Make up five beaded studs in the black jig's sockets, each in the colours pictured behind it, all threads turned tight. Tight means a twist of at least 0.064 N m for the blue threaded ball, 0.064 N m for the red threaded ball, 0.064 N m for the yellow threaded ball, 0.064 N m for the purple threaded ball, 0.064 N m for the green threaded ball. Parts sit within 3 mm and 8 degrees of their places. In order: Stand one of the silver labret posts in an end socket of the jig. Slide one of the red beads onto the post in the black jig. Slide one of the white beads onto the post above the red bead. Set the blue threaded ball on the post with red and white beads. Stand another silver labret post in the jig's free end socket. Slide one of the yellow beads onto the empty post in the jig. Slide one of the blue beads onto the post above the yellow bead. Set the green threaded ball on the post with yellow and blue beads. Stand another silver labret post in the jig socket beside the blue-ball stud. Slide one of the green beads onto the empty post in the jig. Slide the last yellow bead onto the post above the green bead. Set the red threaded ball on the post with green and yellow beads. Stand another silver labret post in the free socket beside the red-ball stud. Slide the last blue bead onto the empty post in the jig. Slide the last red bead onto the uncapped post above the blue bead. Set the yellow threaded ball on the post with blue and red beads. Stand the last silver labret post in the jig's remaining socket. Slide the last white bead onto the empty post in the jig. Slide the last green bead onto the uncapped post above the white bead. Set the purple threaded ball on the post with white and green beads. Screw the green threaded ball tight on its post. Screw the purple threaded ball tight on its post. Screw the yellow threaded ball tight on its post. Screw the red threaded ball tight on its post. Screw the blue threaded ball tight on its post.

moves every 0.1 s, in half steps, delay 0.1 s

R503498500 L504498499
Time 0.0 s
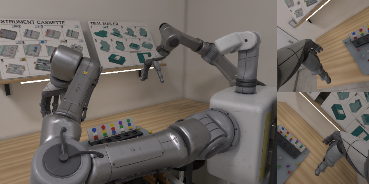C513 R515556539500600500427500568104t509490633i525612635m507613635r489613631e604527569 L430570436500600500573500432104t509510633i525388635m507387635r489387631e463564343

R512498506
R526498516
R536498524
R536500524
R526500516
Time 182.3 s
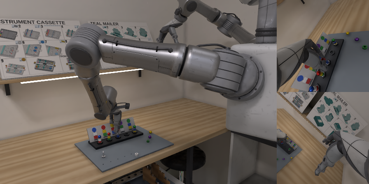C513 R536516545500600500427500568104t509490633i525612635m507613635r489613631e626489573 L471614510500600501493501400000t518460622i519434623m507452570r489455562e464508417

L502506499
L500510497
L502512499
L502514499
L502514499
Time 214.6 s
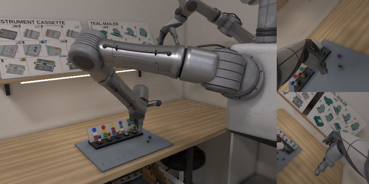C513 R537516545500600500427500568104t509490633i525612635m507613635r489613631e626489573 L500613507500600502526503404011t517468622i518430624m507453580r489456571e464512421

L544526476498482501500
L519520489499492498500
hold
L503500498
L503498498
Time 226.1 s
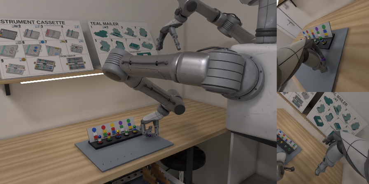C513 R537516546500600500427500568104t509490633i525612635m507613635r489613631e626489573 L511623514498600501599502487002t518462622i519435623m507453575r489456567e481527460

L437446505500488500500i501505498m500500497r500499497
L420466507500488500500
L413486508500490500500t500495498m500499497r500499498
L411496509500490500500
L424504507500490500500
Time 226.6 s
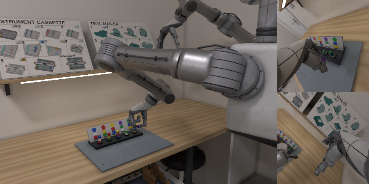C513 R537516545500600500427500568104t509490633i525612635m507613635r489613631e626489573 L491612516498600500600502497002t518462622i519435623m507452570r489455563e475518450

L448508502e494508492
L474508501501496502500e500504500
hold
L499500498
hold
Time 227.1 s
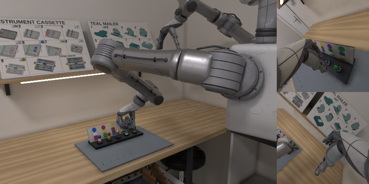C513 R537516545500600500427500568104t509490633i525612635m507613635r489613631e626489573 L482614517498600500600502502003t518462622i519435623m507452569r489455563e474519449

hold
L500502497
L500504497
L500506497t500495499r500499499
L500506497
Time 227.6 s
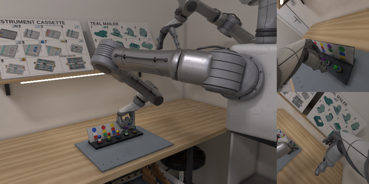C513 R537516545500600500427500568104t509490633i525612635m507613635r489613631e626489573 L481615517498600500600502502002t518462622i519435623m507452569r489455563e474519449

L502506499
L502504499t500495499
L500504497t500495498
L500502497500502500500t500495498
L500502497500512500500t500495498
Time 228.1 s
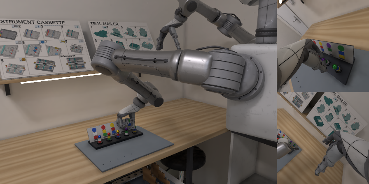C513 R537516545500600500427500568104t509490633i525612635m507613635r489613631e626489573 L481616517498600500600502502002t518462622i519436623m507452569r489454562e474520449

L500502497500524500500t500496499
L499500496500536500500t500496499
L499500496500544500500t500496499e484494470
L498502497500550500500t500495499
L498502497502556499500t500495499e481488459
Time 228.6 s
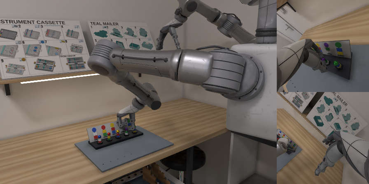C513 R537516545500600500427500568104t509490633i525612635m507613635r489613631e626489573 L481616517498600500597502478002t518462622i519436623m507452569r489454562e471519444

L500500497502560499500t500495499
L500500497502562499500t500495499
L498502497500562500500t500495499
L498500497500562500500t499495499e484496453
L498500497502558499500t499495499
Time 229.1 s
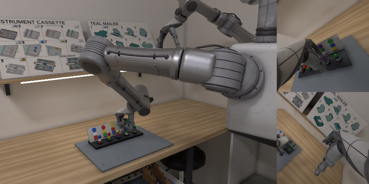C513 R537516545500600500427500568104t509490633i525612635m507613635r489613631e626489573 L481616517498600501572502431002t518462622i519436623m507452569r489454562e466517433

L499500498502552499500t499495499
L499500498502542499500t499495498e494494477
L499500498502530499500t499495498
L500500497499516498500t499495499
Lt499495499
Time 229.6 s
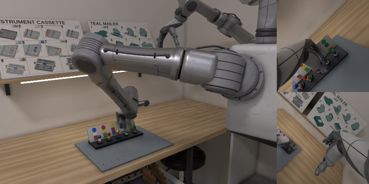C513 R537516545500600500427500568104t509490633i525612635m507613635r489613631e626489573 L481616517499600502537502407002t518462622i519436623m507452569r489454562e464515425

L500500497500500500500t499496499
Lt499495499
Lt499497499i500504499
Lt500499500i500501500
Lt500501500i500499500
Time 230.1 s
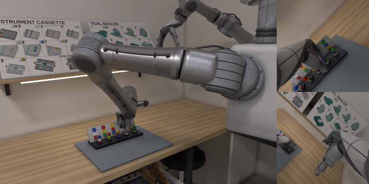C513 R537516545500600500427500568104t509490633i525612635m507613635r489613631e626489573 L481616517499600502535502407003t518462622i519435623m507452569r489454562e464514425

hold
Lt500501500i500499500
Lt500501500i500499500
Lt500503500i500497500
L502498499t499506500i499495500m500501503r500501503
Lt499505500m500501506r500501505
Lm500500506r500501506
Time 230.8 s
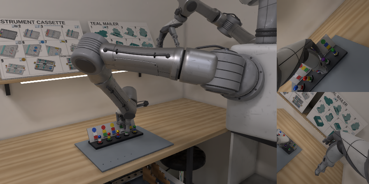C513 R537516545500600500427500568104t509490633i525612635m507613635r489613631e626489573 L481617517499600501536502407008t517466622i518431623m507452570r489454562e464515425

Lm500500506r500501506
Lm499500505r500501505
L502494499500496500500i500501500r500501503
L502482499500480500500
L502466499500460500500m500500501
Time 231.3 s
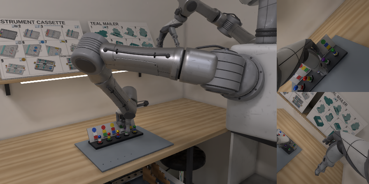C513 R537516545500600500427500568104t509490633i525612635m507613635r489613631e626489573 L481616517499600501537502407013t516469622i518429624m507453579r489456571e464514425

L503458498500444500500
L503456498500432500500e520470547
L503458498497428500500e526468558
L504456499497426500500e530468560
L508456497498426501500e531472559
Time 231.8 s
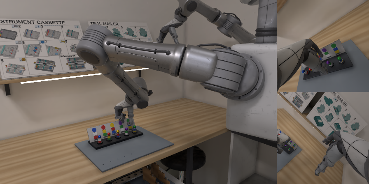C513 R537516545500600500427500568104t509490633i525612635m507613635r489613631e626489573 L481607517500600501578501437012t516469622i518429624m507453580r489456571e468508432

L509460496498428501500e533474558
L513478491498432501500
L515498487498442501500
L510504490498466501500
hold
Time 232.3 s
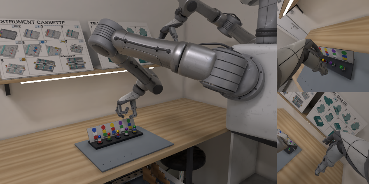C513 R537516545500600500427500568104t509490633i525612635m507613635r489613631e626489573 L483600516500600501600500494012t516469622i518429624m507453580r489456571e475503445

L500500497
hold
hold
Lt499503503i500495505m500500505
Lt497513510i501482511m499495524
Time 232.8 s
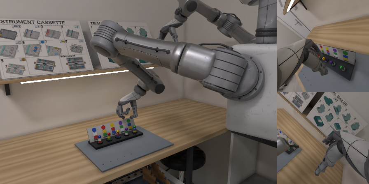C513 R537516545500600500427500568104t509490633i525612635m507613635r489613631e626489573 L483600515499600500600501499012t516469622i518429624m507453580r489456571e475504446

Lt494529512i504469512m498470547
Lt494534508i506467506m499446549
Lt495528501i506480501m501442530
Li505490498m502464508
Lm502482500
